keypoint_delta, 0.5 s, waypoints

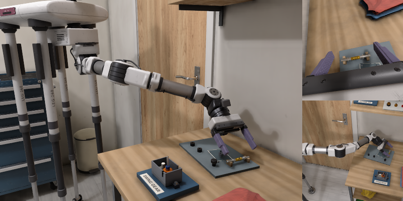R 284 363 736, 27 60 -76, -94 0 -33, 101. Base. Camera 428, -1 25 97, 100 3 0

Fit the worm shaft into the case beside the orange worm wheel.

R499533503500501500500501500 B500500500
